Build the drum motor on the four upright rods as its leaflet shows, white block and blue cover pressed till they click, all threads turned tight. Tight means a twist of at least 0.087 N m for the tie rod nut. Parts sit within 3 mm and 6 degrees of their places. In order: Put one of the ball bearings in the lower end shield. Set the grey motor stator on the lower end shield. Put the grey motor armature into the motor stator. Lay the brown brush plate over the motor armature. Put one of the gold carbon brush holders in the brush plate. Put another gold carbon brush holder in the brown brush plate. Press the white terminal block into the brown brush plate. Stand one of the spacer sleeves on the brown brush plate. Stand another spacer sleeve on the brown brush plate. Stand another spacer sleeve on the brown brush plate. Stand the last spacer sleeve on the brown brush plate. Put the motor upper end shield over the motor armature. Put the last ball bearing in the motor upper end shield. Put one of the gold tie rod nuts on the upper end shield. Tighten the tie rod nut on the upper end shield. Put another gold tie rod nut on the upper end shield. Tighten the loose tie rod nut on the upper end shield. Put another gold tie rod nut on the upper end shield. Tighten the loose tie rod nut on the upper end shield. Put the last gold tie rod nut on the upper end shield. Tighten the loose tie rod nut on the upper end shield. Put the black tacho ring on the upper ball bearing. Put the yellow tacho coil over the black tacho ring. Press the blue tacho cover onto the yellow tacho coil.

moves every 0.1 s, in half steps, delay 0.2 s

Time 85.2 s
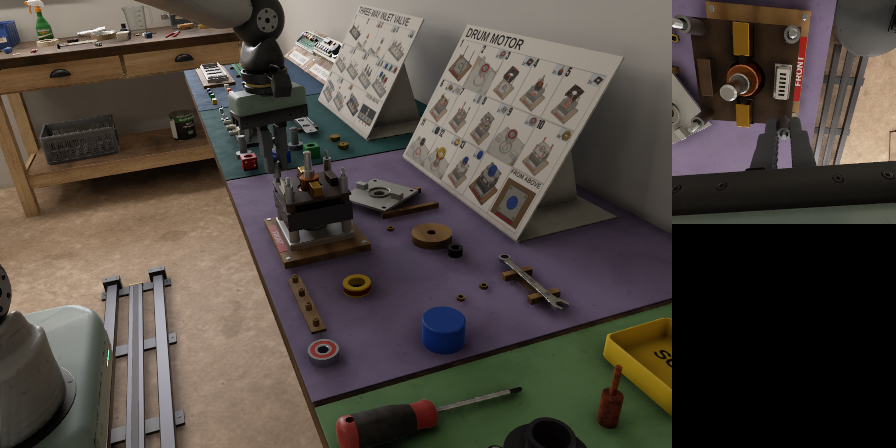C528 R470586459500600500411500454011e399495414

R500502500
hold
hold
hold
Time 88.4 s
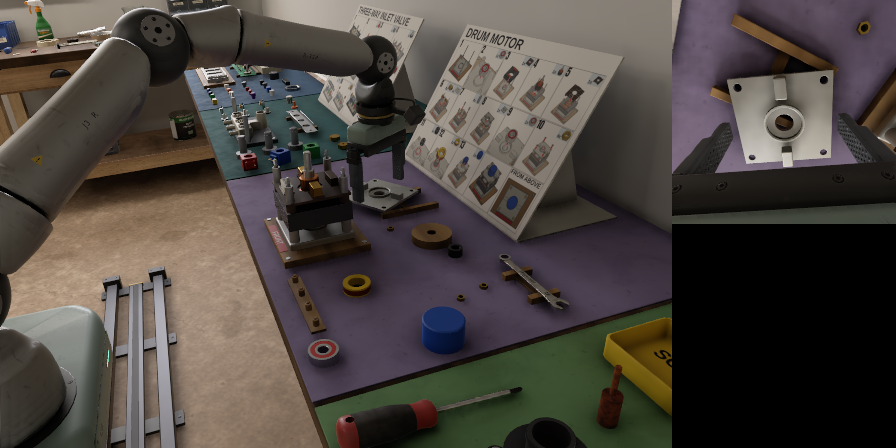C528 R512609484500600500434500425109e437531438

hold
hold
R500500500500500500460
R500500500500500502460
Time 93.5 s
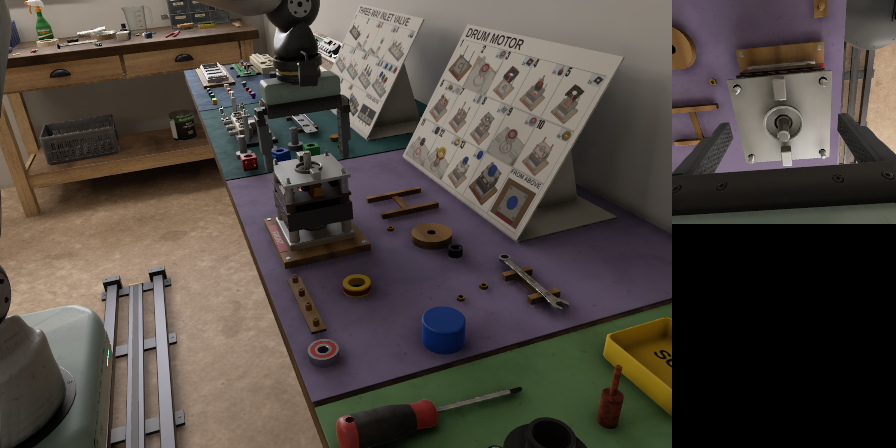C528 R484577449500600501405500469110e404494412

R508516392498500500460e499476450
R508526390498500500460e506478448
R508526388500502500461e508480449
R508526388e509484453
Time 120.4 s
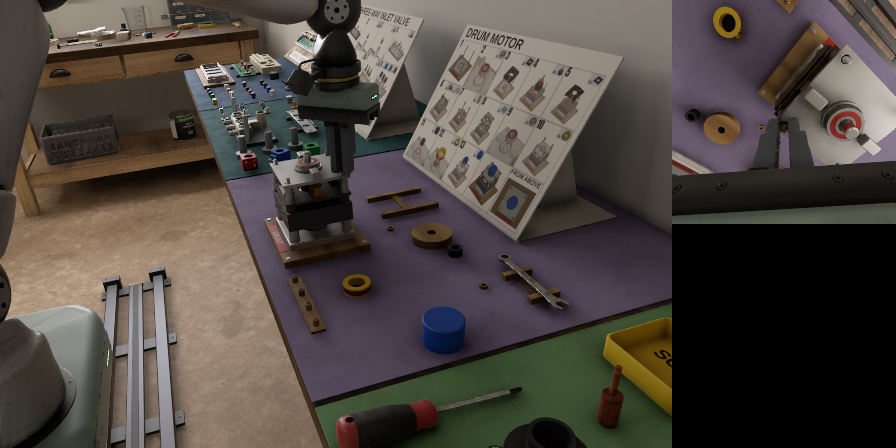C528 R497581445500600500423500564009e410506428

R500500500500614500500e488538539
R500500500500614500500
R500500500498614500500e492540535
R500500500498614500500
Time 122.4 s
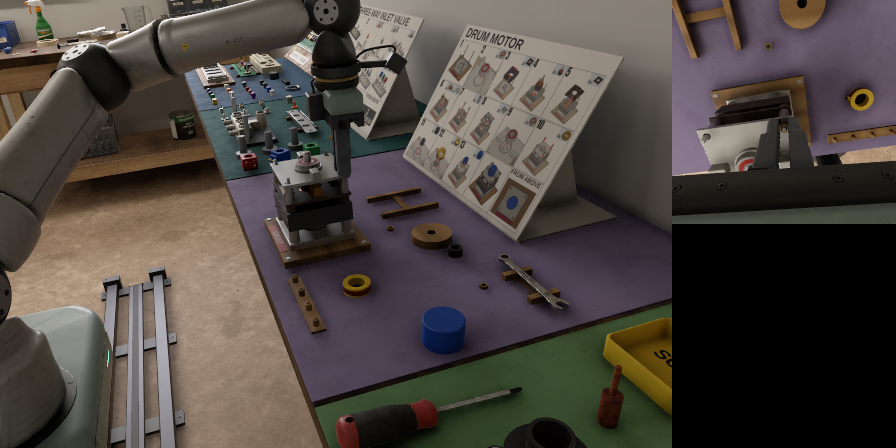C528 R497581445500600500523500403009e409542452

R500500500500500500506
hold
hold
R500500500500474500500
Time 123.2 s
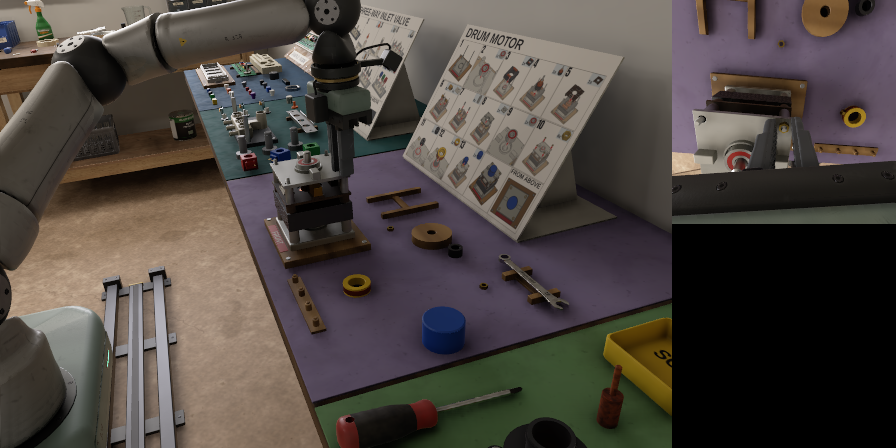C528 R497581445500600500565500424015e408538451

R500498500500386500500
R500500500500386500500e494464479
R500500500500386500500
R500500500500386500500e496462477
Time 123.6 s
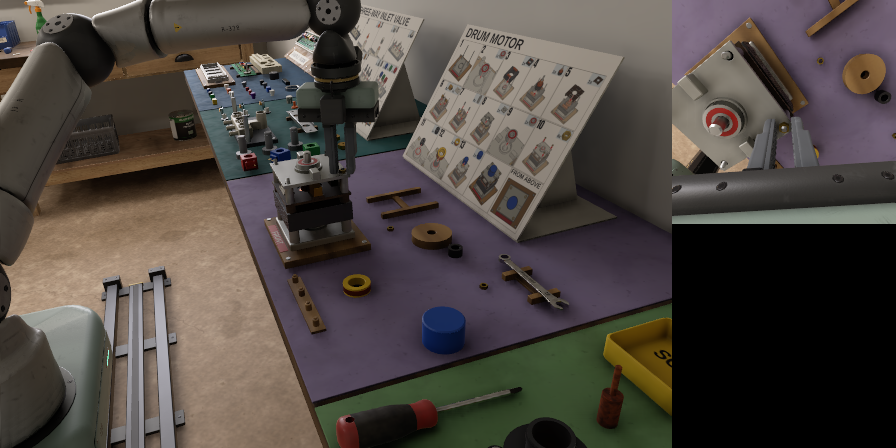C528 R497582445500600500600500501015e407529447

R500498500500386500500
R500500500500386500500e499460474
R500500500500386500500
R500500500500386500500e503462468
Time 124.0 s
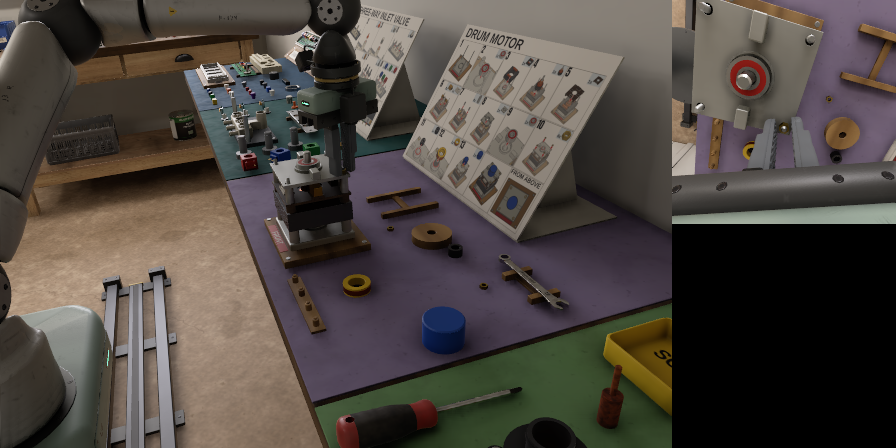C528 R497582445500600500564500577015e407520441

R500498500500386500500
R500498500500386500500e508462467
R500500500500386500500
R500502500500386500500e510466463
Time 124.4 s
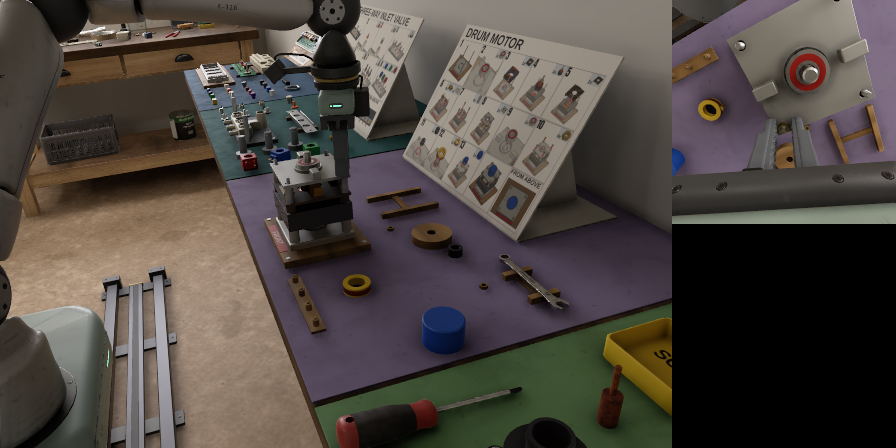C528 R497581445500600500482500598015e408512434

R500500500500386500500
R500498500500386500500e512470463
R500498500500386500500
R500500500500386500500e516474466
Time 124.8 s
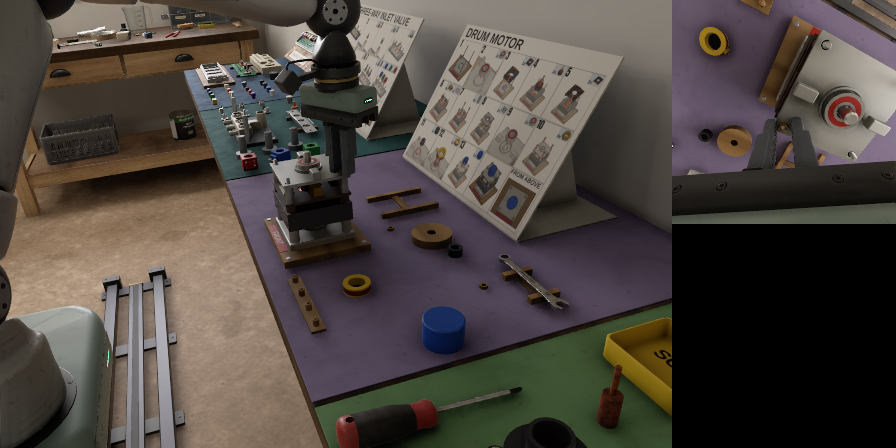C528 R497581445500600500413500549015e411504425

R500500500500386500500
R500500500500386500500e516480467
R500500500500386500500
R500500500500414500500
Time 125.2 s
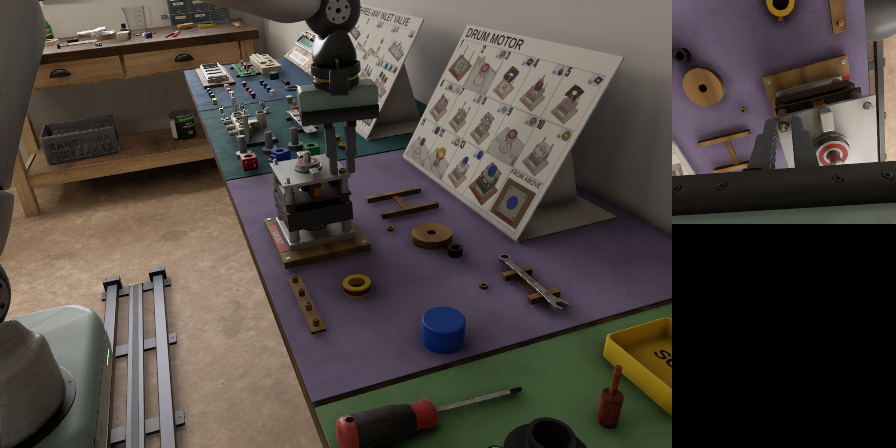C528 R497581445500600500407500465015e414499418

R500498500500460500500
R500500500500490500500
hold
hold
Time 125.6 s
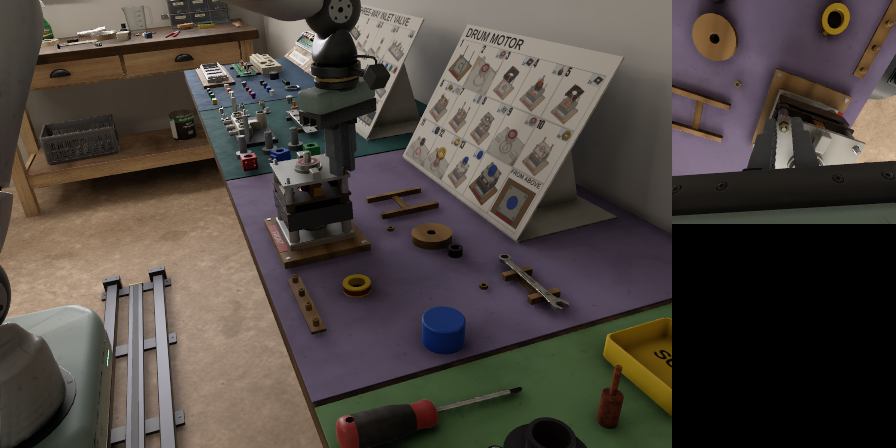C528 R497581445500600500428500431015e416497414

hold
R500500500500500500485
hold
hold
hold
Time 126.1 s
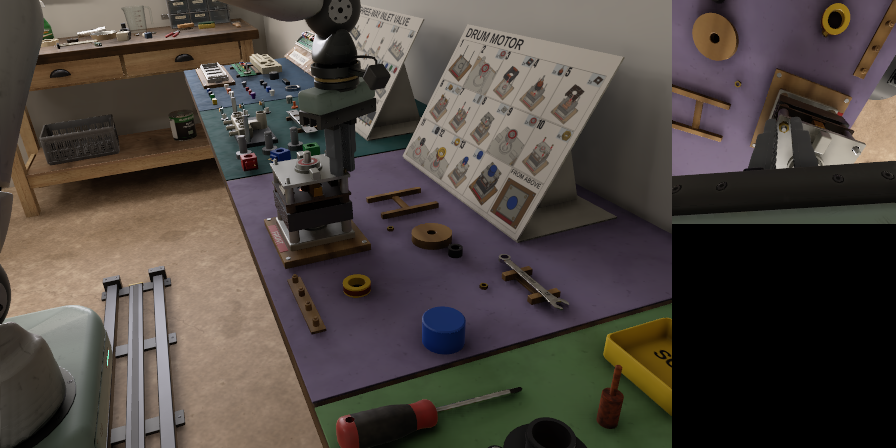C528 R497582445500600500428500431009e416497414

R500500500500508500500
R500500500500548500500e490510517
R500500500500592500500
R500500500500610500500e482520534
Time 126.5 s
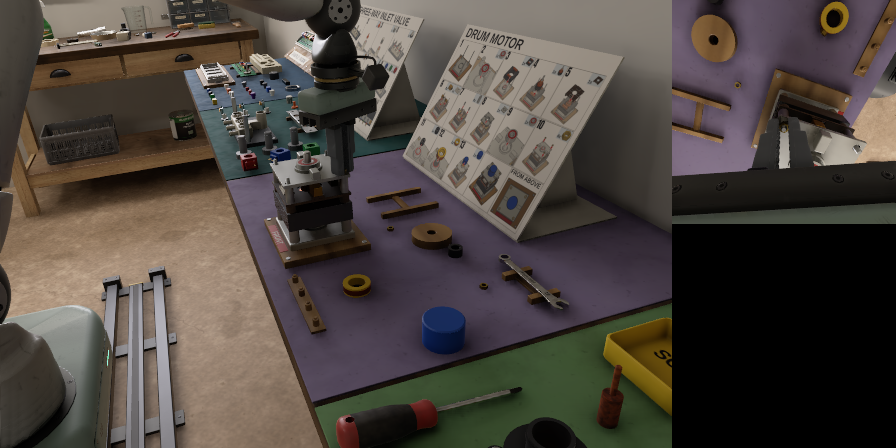C528 R497582445500600500418500443009e415498415

R500500500500614500500
R500500500500614500500e482524536
R500500500500614500500
R500500500500614500500e484530540
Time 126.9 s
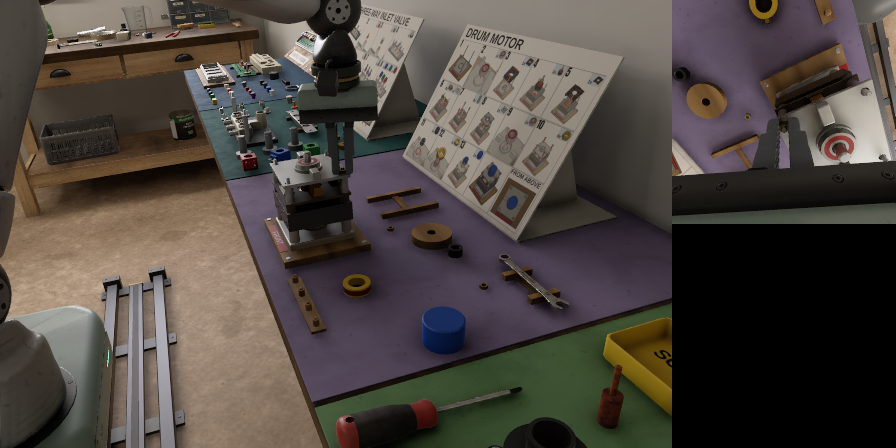C528 R497582445500600500403500525009e412503423

R500500500500614500500
R500500500498614500500e488534539
R500500500498614500500
R500500500500614500500e490538537
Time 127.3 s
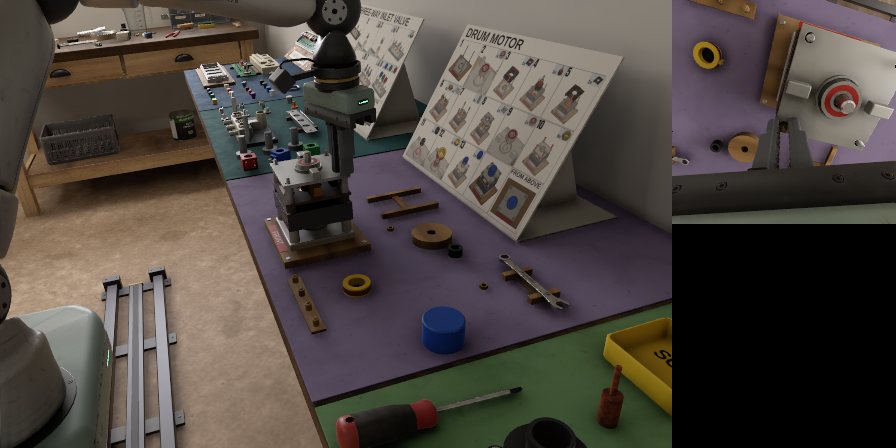C528 R497582445500600500457500590009e409509431

R500500500500614500500
R500500500500614500500e494542536
R500500500500614500500
R500500500500614500500e497542532
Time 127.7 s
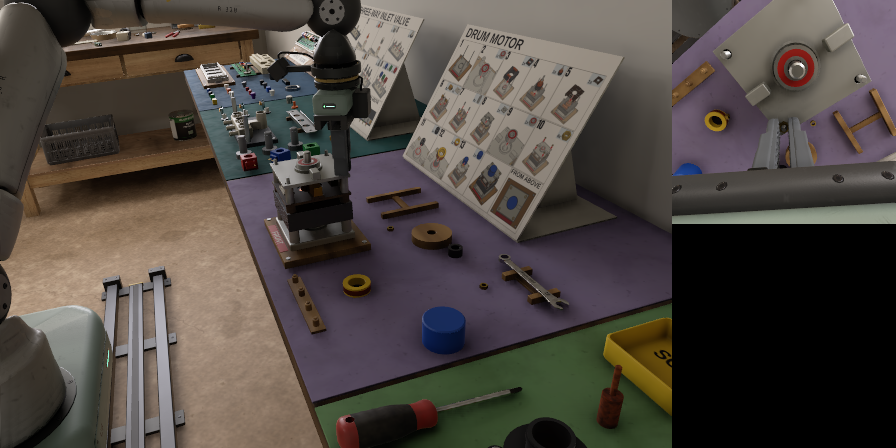C528 R497582445500600500542500591009e407518439

R500500500500614500500
R500500500500614500500e499542526
R500500500500614500500
R500500502500614500500e504540523
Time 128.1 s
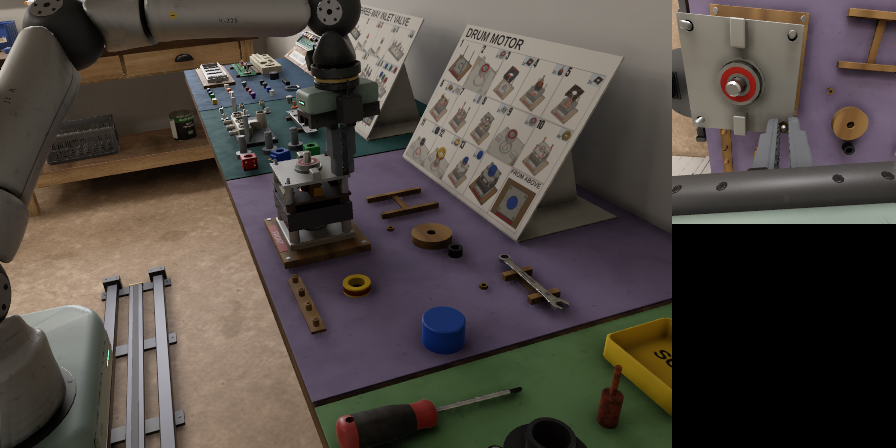C528 R497582445500600500596500526009e407527446

R500500502500614500500
R500500500500614500500e504540519
R500500500500614500500
R500500500500614500500e506536515
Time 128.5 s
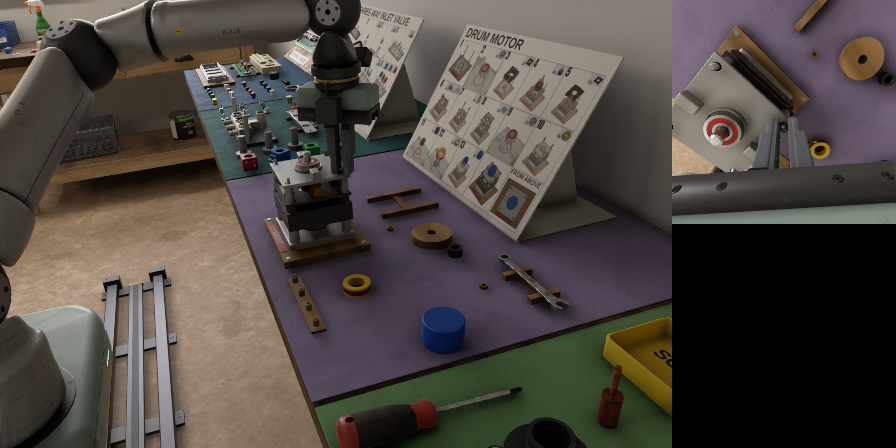C528 R497582445500600500582500443009e408536450

R500500500500606500500
R500500500498566500500
hold
hold
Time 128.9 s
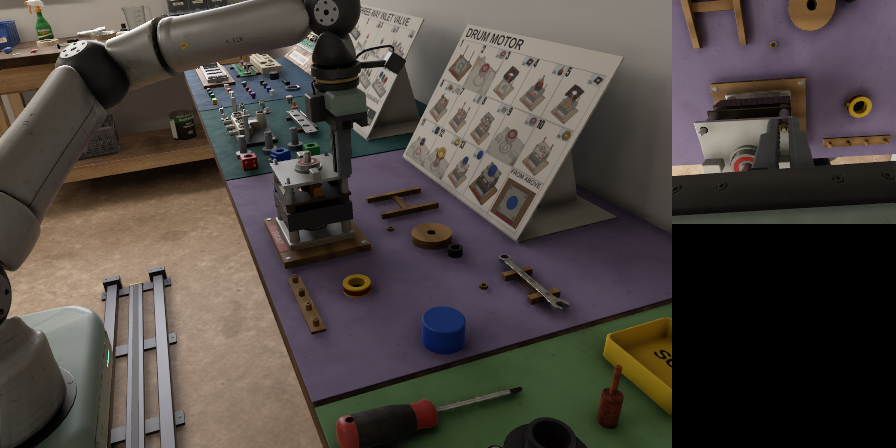C528 R497582445500600500525500403009e409542452

R500500500500500500500
R500500500500500500510
R500500500500500500506
hold
hold
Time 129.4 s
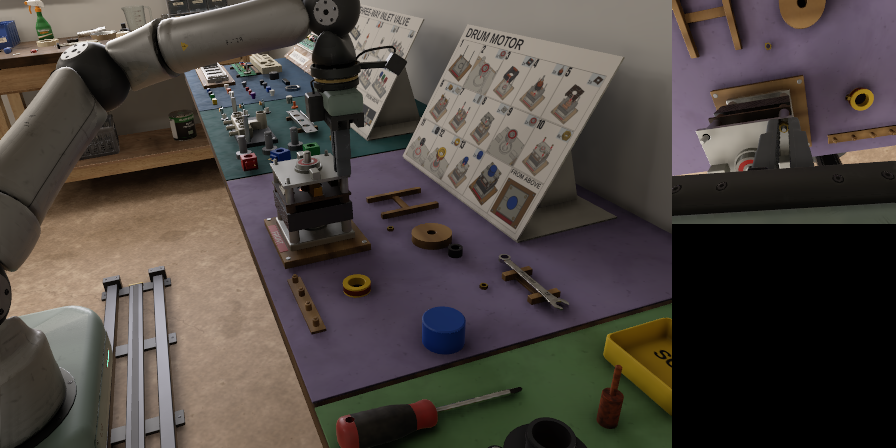C528 R497582445500600500523500403019e409542452

R500500500500492500500
R500500500500452500500e496492498
R500500500500408500500
R500500500500390500500e493468487
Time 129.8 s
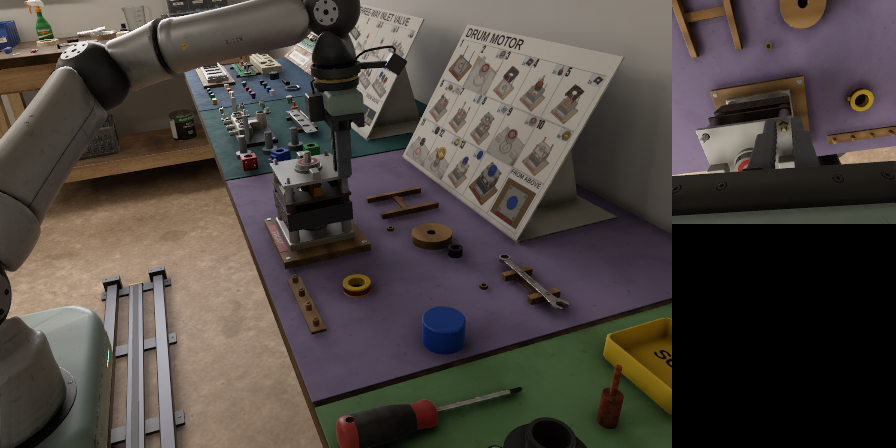C528 R497582445500600500531500405015e408541452

R500498500500386500500
R500500500500386500500e494464483
R500500500500386500500
R500500500500386500500e496464479
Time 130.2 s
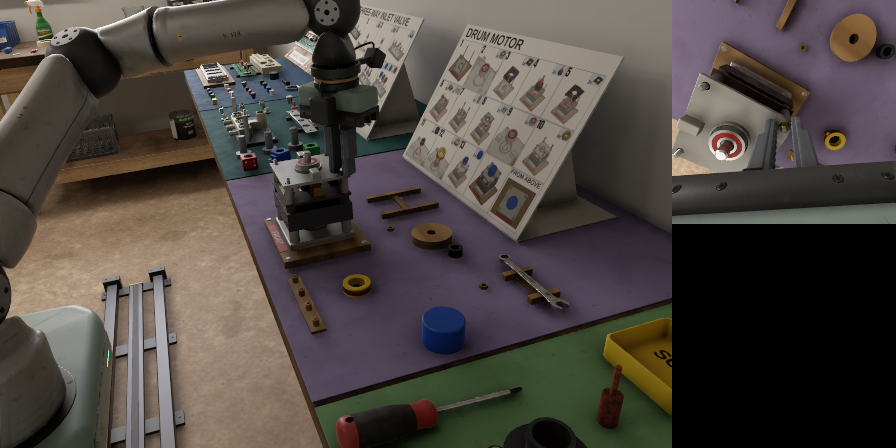C528 R497582445500600500591500458015e407533449

R500498500500386500500
R500500500500386500500e499462476
R500500500500386500500
R500500500500386500500e501460474
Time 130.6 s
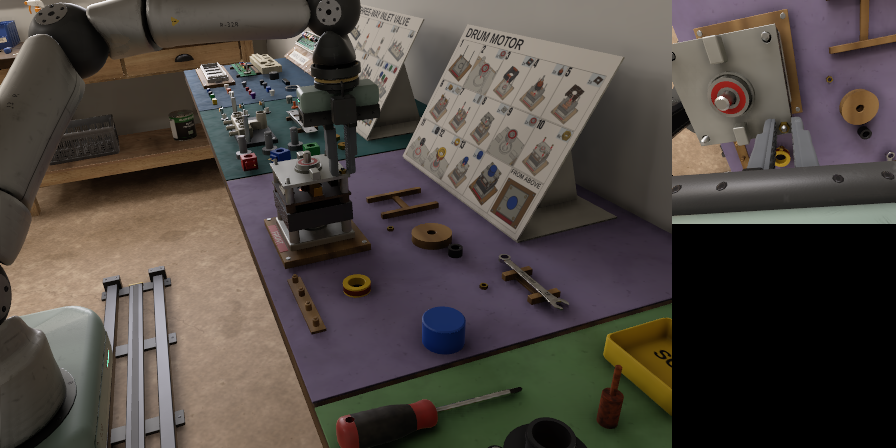C528 R497582445500600500590500543015e407524444

R500498500500386500500
R500500500500386500500e503462468
R500500498500386500500
R500500500500386500500e508464465
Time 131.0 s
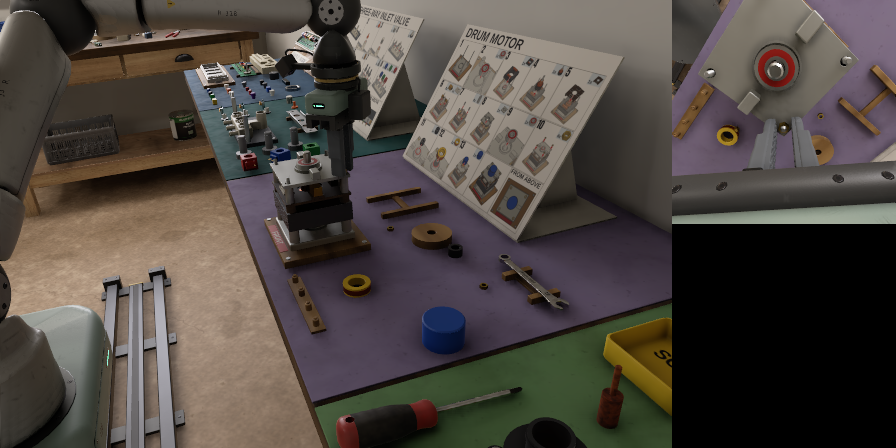C528 R497582445500600500525500597015e407515437

R500498500500386500500
R500500500500386500500e510466465
R500500500500386500500
R500500500500386500500e512470463
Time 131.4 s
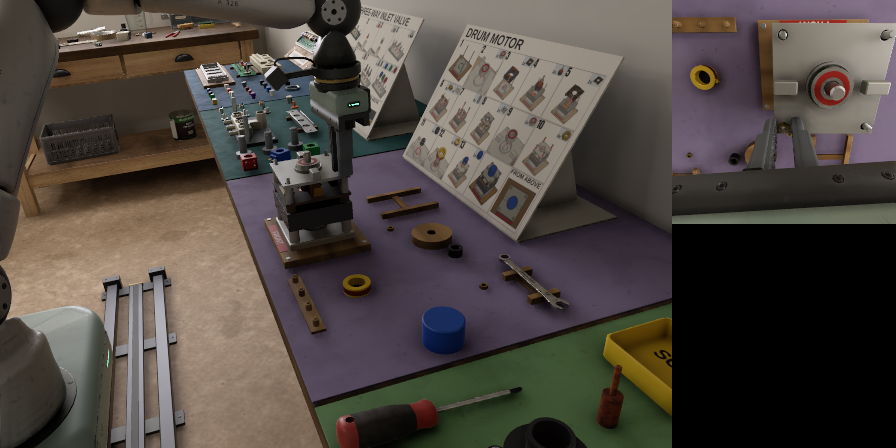C528 R497582445500600500442500581015e410507429

R500498498500386500500
R500500500500386500500e514476465
R502500500500386500500
R500500500500386500500e516480467
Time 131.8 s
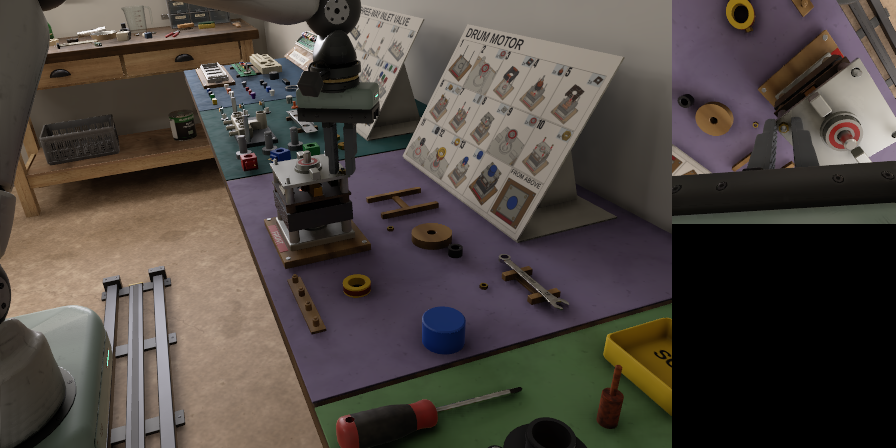C528 R497582445500600500400500508015e413501421

R500498500502394500500
R498500502500434500500
hold
hold
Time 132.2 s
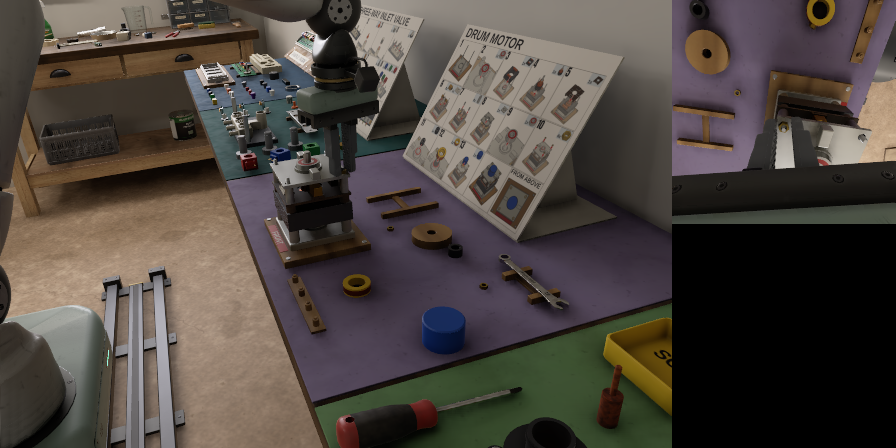C528 R497581445500600500425500434015e416497414

hold
R500500500500500500485
R500500500
hold
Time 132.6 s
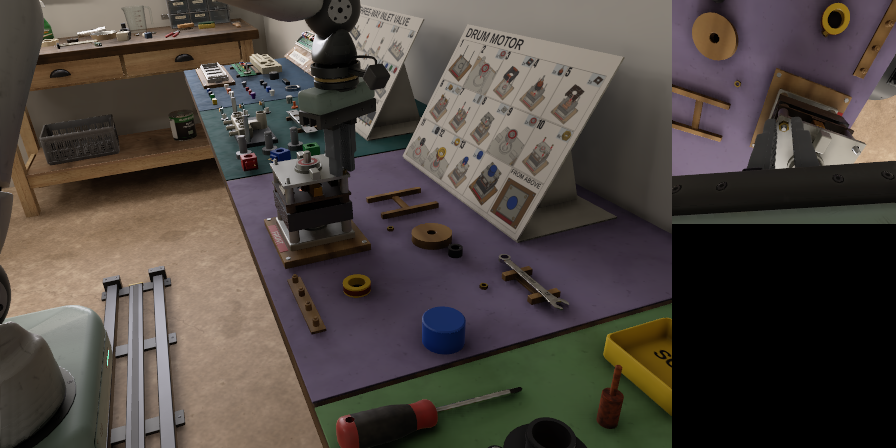C528 R497582445500600500428500431015e416497414

hold
R500500500500508500500
R500500500500550500500e490510515
R500500500500594500500
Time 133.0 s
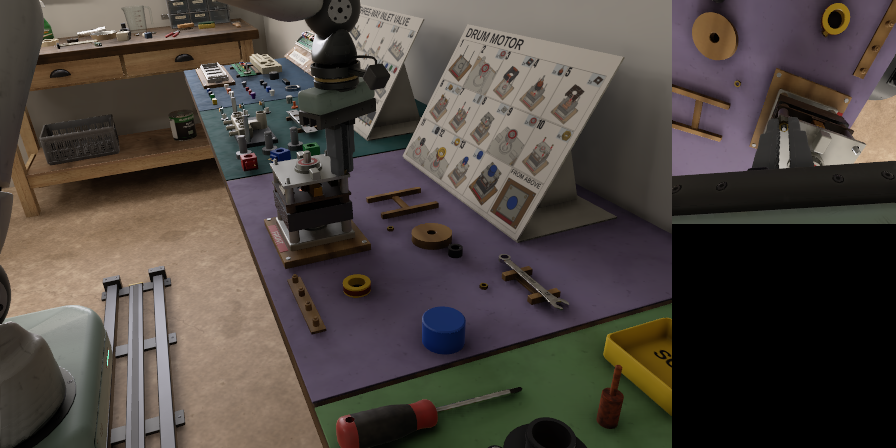C528 R497582445500600499426500433009e416497414

R500500500500614500500e482520534
R500500498500618500500
R500500498500618500500e482526540
R500500498500616500500
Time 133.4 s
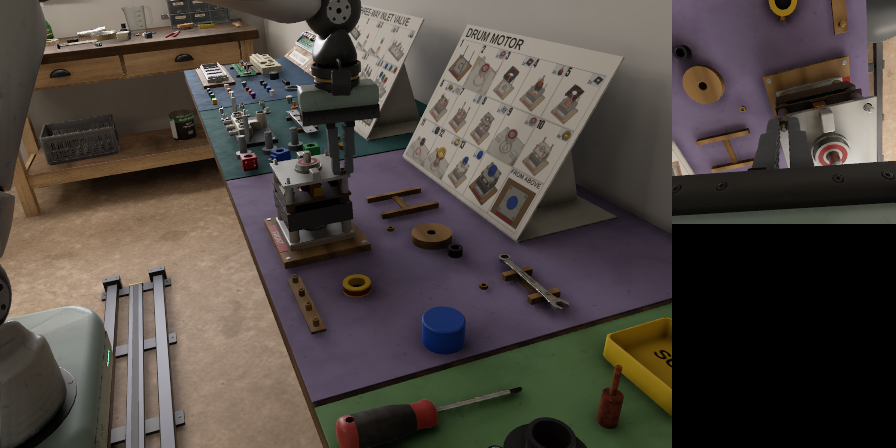C528 R497582445500600500400500506009e413501421

R500500498498616500500e484532540
R498500500498618500500
R498500500500618500500e487536541
R498500500500616500500
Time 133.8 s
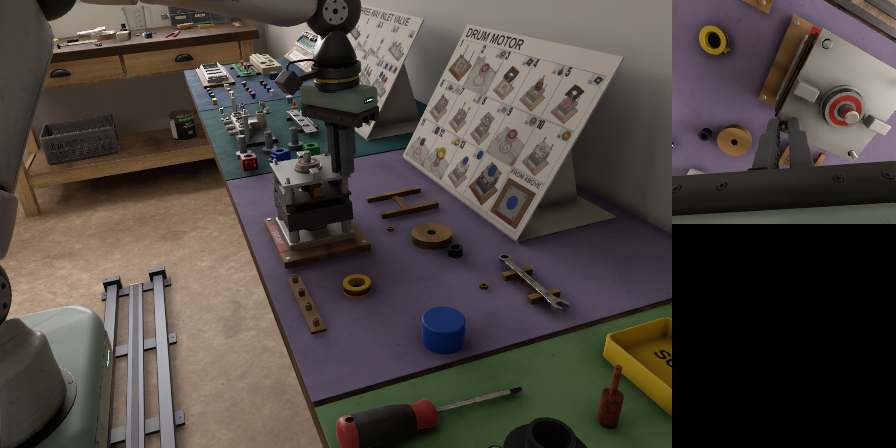C528 R497582445500600500443500582009e409508430

R498500500500616500500e492542539
R498500500500618500500
R498500500500618500500e496542536
R498500500500616500500
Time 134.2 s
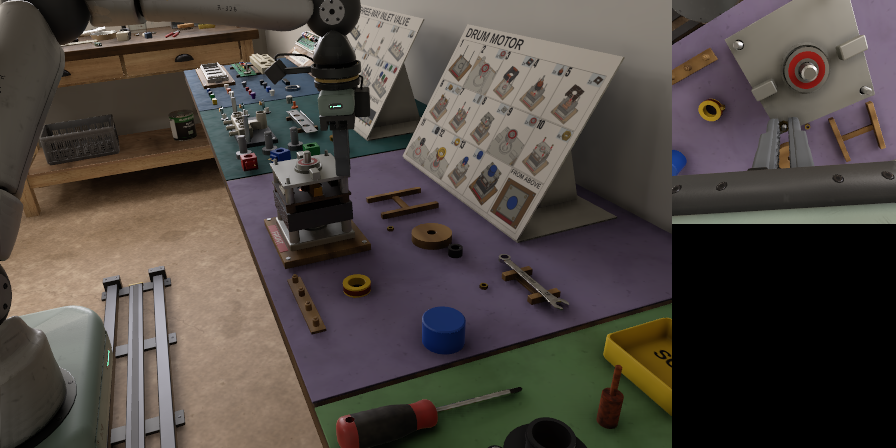C528 R497582445500600500528500596009e407517438

R498500502500618500500e499542530
R498500502500610500500
R498500502502568500500
R500500502502524500500
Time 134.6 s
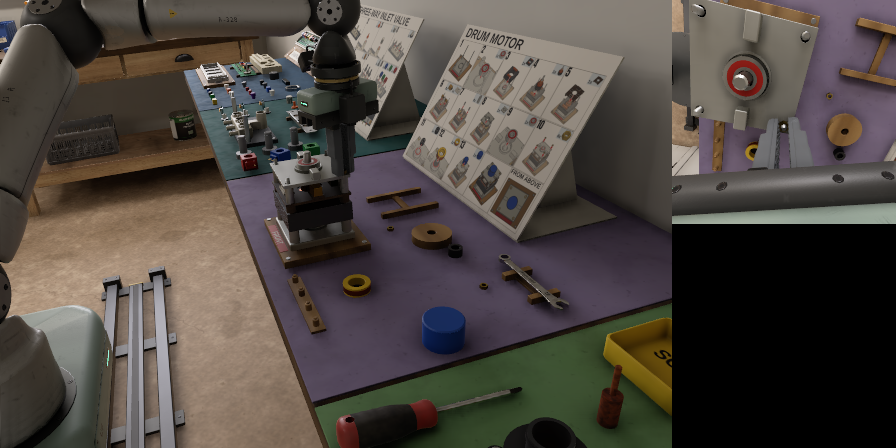C528 R497582445500600499591500540009e407526445

Re502506504
hold
hold
R500500502500532500500
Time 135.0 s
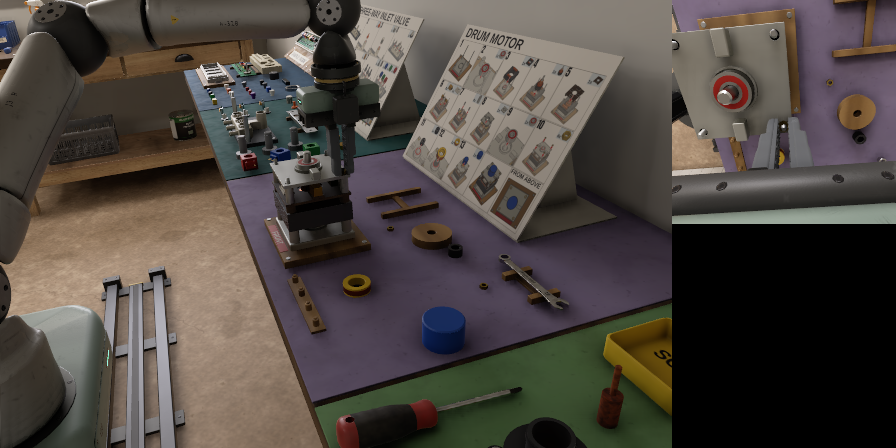C528 R497582445500600500595500530009e407527446

R500500502500566500500
R500500502500580500500e502528514
R500500502502576500500
R500500502502546500500
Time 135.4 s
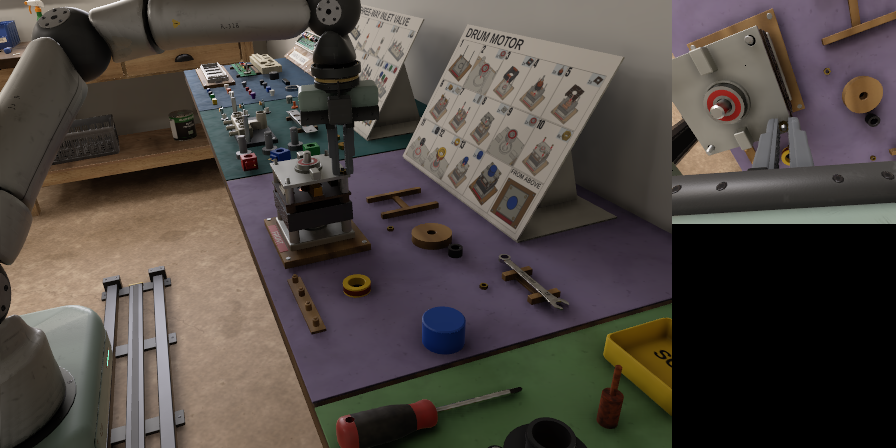C528 R497582445500600500600500491009e407531448

R500500502500516500500
hold
hold
R500500502500534500500e501516508
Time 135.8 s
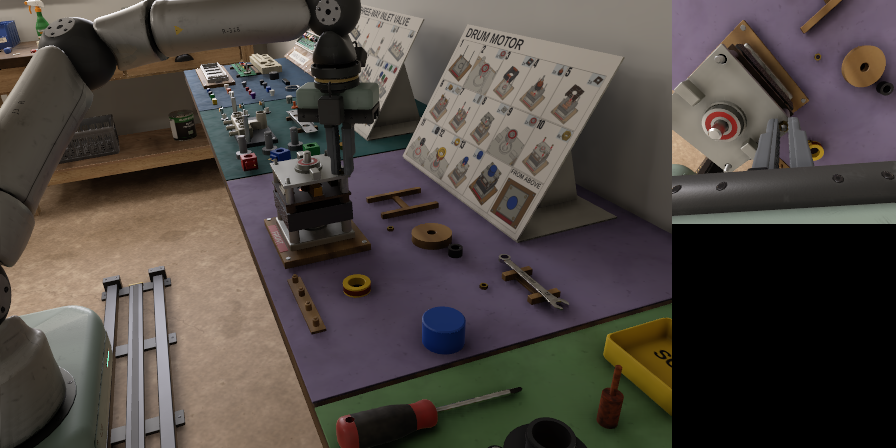C528 R497582445500600500596500471009e407533449

R500500502500568498500
R500500502500580498500
R500500502502576500500e505524511
R500500502502550500500
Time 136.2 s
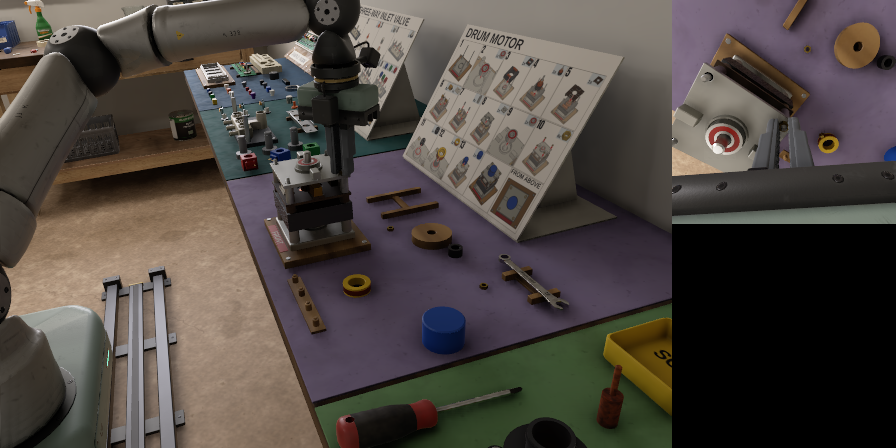C528 R497582445500600499577499436009e407537450

hold
hold
hold
R500500500500544500500
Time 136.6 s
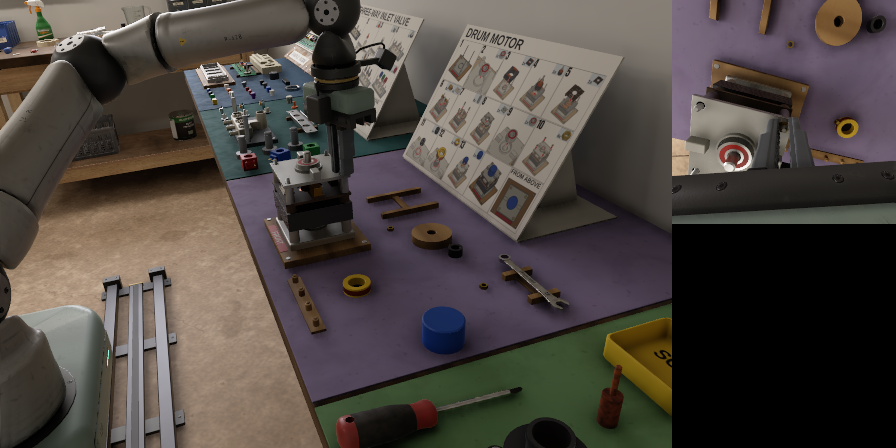C528 R497582445500600500562500421009e408539451

R500500500500578500500e505524509
R500500500500558500500
hold
hold
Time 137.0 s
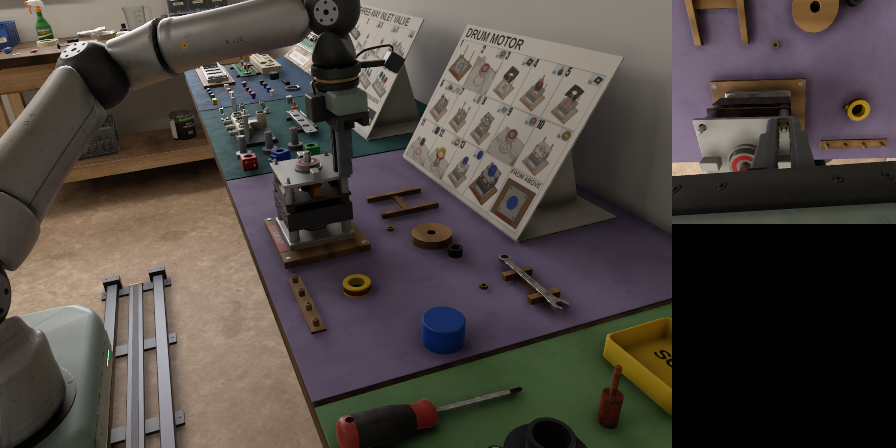C528 R497582445500600500529500404010e409542453

hold
R498500500500500500510
R498500500500500500505
R500500500
hold
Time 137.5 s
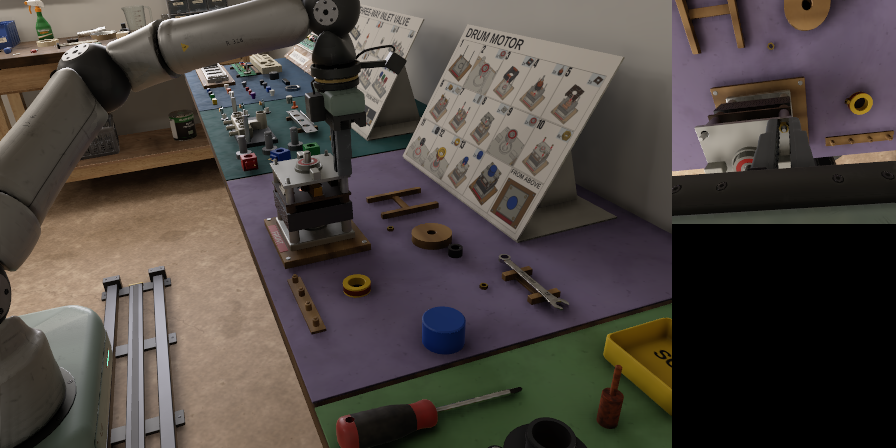C528 R497582445500600500528500404020e409542453

hold
hold
R502476500500492500500
R508458503500480500500
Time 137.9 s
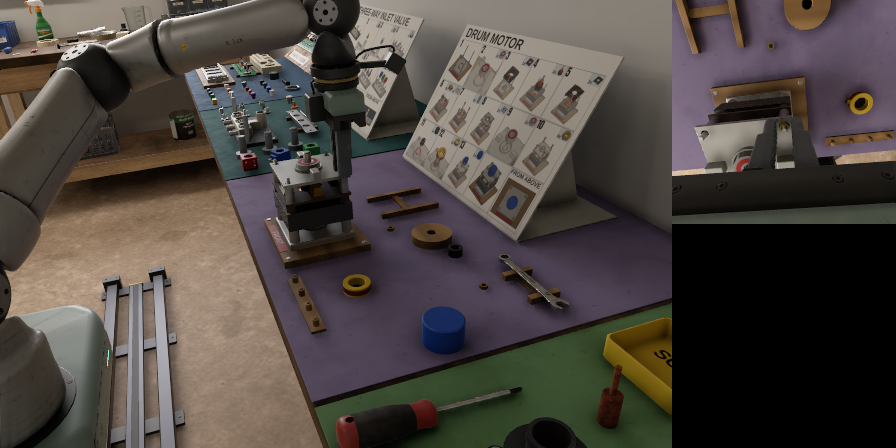C528 R497582445500600500528500404015e409542453

R517472508500452500500e515456477
R529500515498424500505e519454476
R533512516500412500500e524470481
R532518518500410500500e528484485
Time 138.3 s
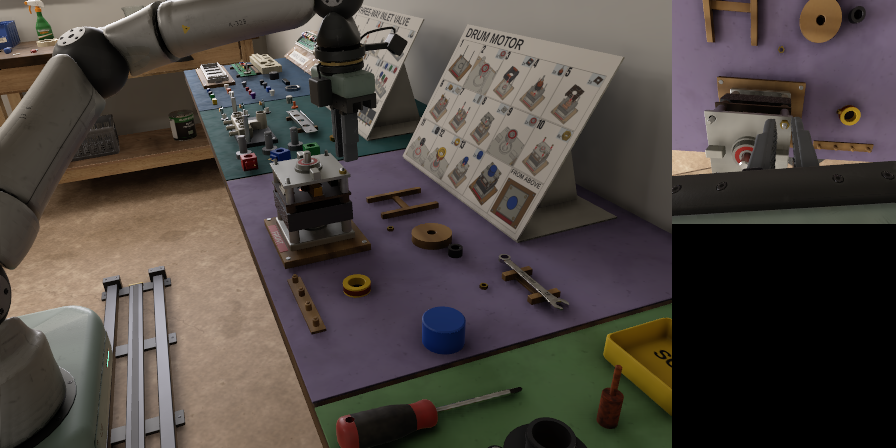C528 R501577447500600500560500420020e412534448

R533518516500412500500e528490487
R529516515500416500500e527492489
R523514511500436500500e521494492
R515510508500458500500e513498495
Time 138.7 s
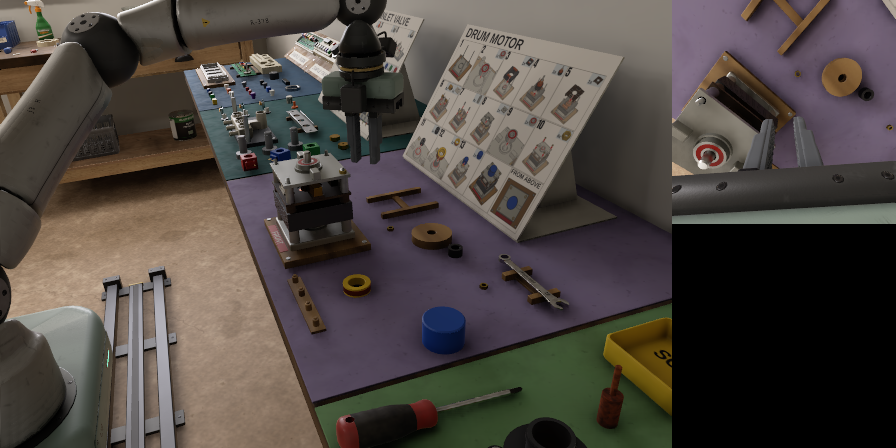C528 R508580451500600500597500474020e418531445

R508504505502478498500
hold
R500500500500500500500
R500500500
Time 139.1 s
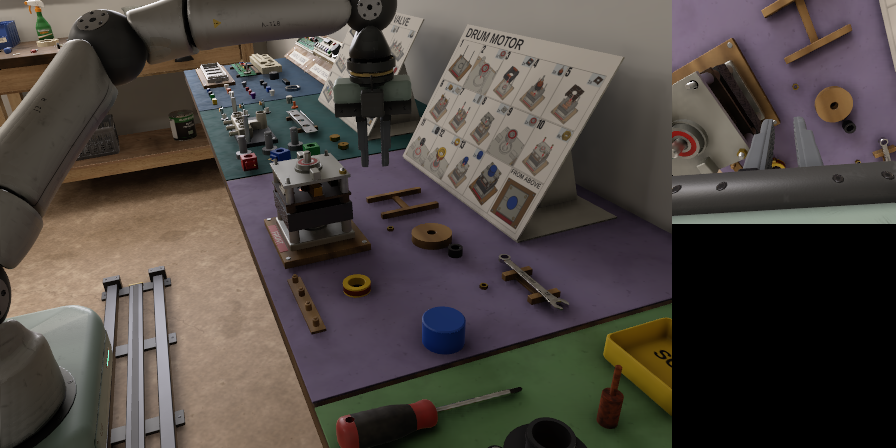C528 R510582452500600500600500495020e420530445

hold
R500502498
R503510492500500502500e509494495
R505520487497498506500e515488488
R508526481495496508500e524484482
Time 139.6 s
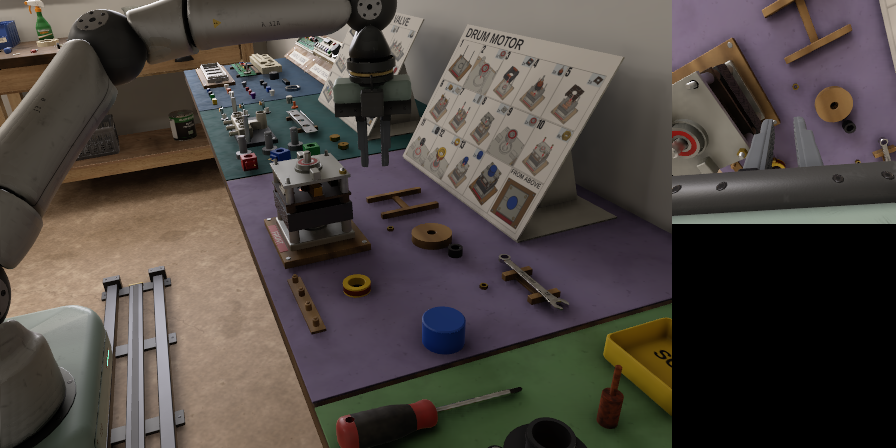C528 R510582452500600500600500494020e420530444

R508534479495494510500e528482479
R509538477495492510500e531476473
R508540479497490510500e534472467
R506536485497486510500e534470461
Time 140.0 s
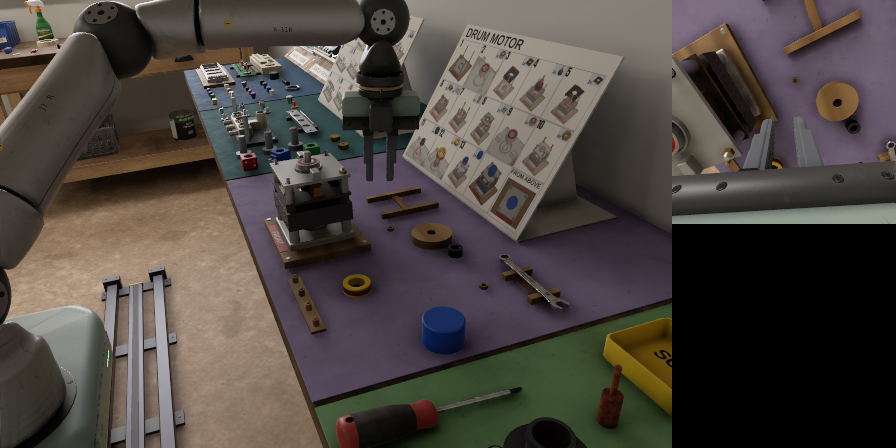C528 R512589447493600497600506498020e426526440

R505530490497482508500e533466457
R504524498500480504500e529464455
R503516506502478500500e525464454
R504506515504476498500e521466454
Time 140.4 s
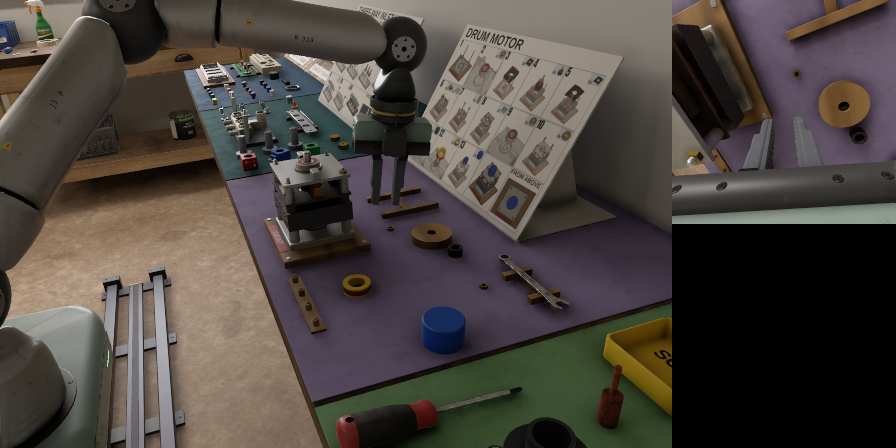C528 R513596444488599493599513509020e434519431

R504494521506474497500e519468454
R506488523507474493500e515468455
R505482527507476491500e509470459
R505478527507480491500e506476464
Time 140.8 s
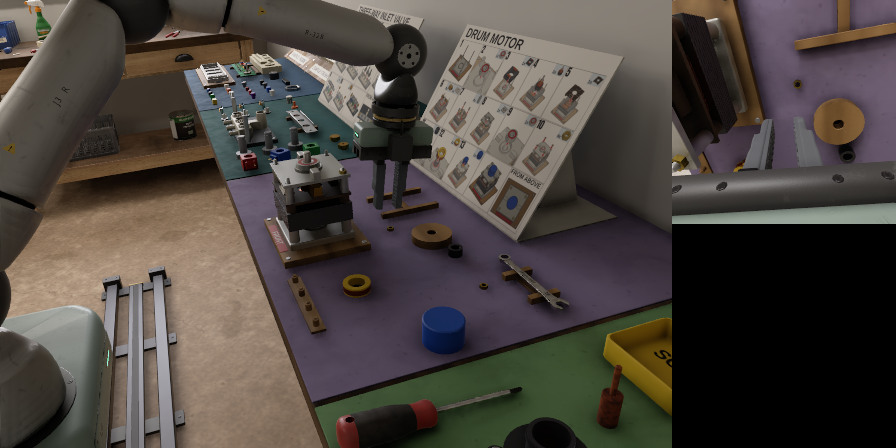C528 R514597448491599495595510528020e438512421

R506478523507484493500e503480472
R504480519505486492500e502484478
R502486514505490494500e500488484
R499494508e501496492
